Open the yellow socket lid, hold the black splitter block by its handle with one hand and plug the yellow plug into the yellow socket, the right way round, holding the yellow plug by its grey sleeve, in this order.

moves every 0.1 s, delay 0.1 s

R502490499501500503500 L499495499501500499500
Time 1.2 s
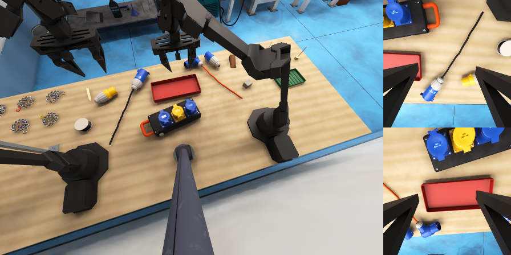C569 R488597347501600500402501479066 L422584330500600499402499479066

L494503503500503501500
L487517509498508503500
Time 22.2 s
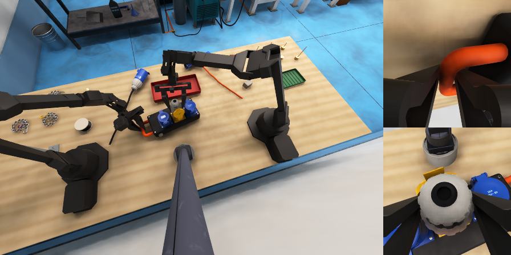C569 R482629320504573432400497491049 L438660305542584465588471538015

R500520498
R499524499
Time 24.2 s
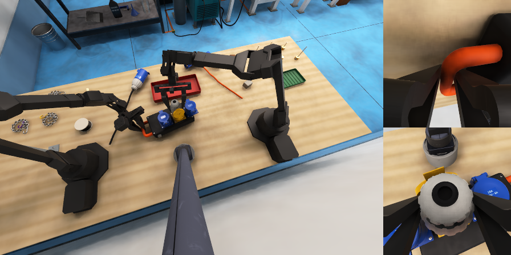C569 R482629319504574433400498491049 L439660305542584465588472539013

R500502501
hold
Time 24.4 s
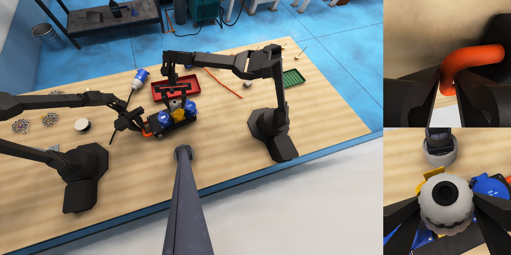C569 R482629319504574433400497491051 L439660305542584465588472539014

hold
R501498500500500500500
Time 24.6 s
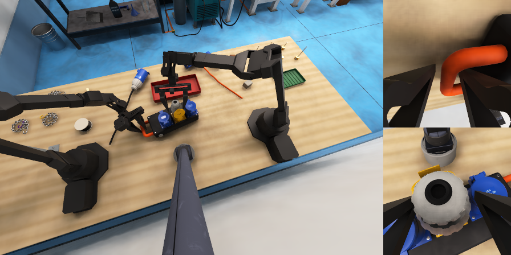C569 R481630319503574433400496492063 L438660305542584465588472539032

hold
R501497500 L500497502
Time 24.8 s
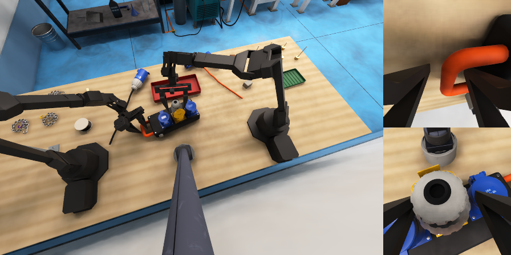C569 R481630319503574433400497492064 L438660305542584465588472539039

R501493502 L501491504502500498500
R501489505 L502484507503501497500
R501482510 L499476510
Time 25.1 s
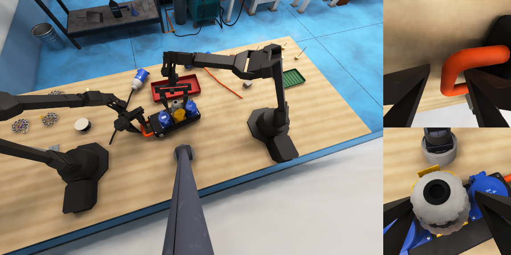C569 R482630320503574433400497492063 L438660305542584465588472539039

R500474516 L497470513
R502467521 L491464514
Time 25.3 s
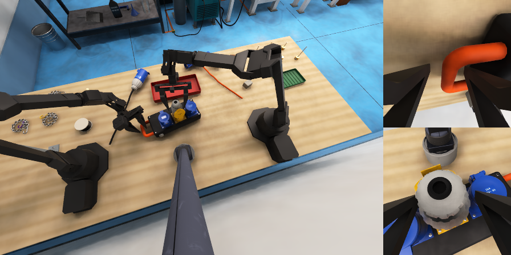C569 R482627321504574433400498492064 L437657305542584464588472538039

R503462524 L484461513
R506456526 L476457512
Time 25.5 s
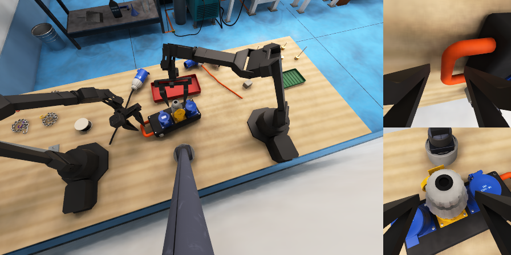C569 R482624324504574433400498492064 L436654306542583464588472538039

R508453527 L470457511
R509456525 L468459510
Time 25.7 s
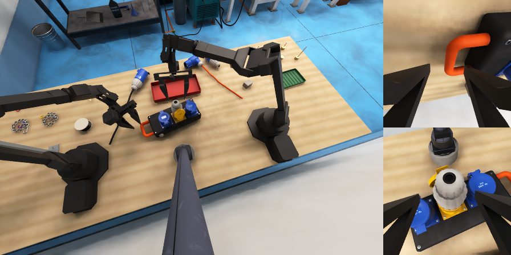C569 R484617329504574433400498492064 L430647308542583464588472538039

R509462521 L471464509504499498500
R506473514 L480473508
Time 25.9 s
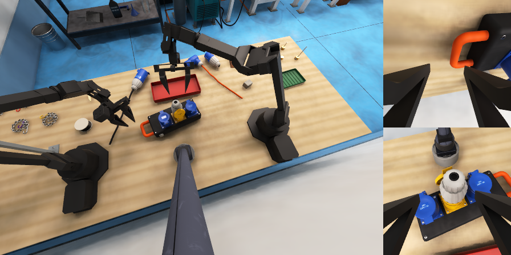C569 R485611333504574433400498492064 L425643309542583464588471538039

hold
hold
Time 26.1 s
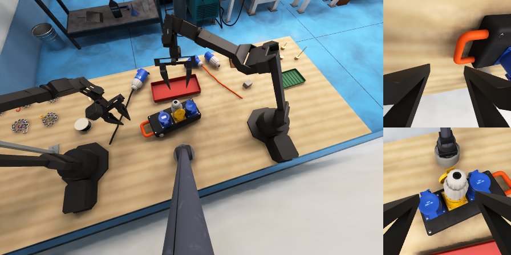C569 R486609334504574433400498492064 L423641309543583465588471538039

R500492501
R500493501
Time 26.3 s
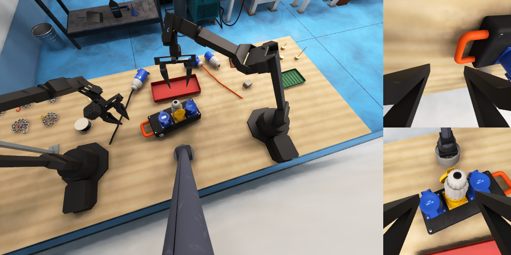C569 R486608334504574433400498492064 L422641309543583465588471538039

hold
hold
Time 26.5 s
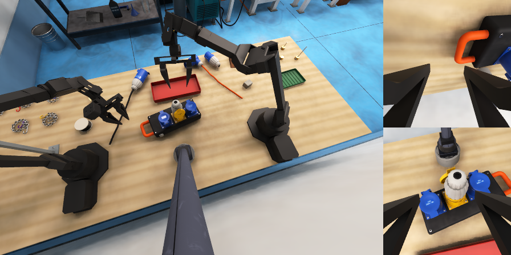C569 R486608334504574433400498492064 L422641309543583465588471538039

hold
hold
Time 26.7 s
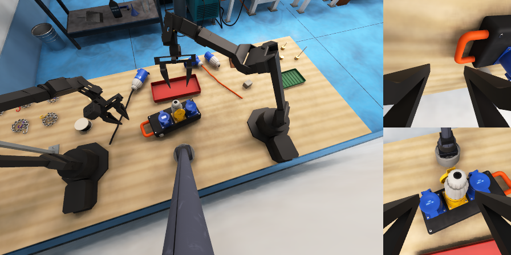C569 R486608334504574433400498492064 L422641309543583465588471538039

hold
hold
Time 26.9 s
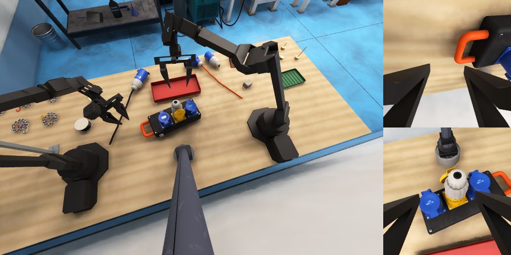C569 R486608334504574433400498492064 L422641309543583465588471538039

done
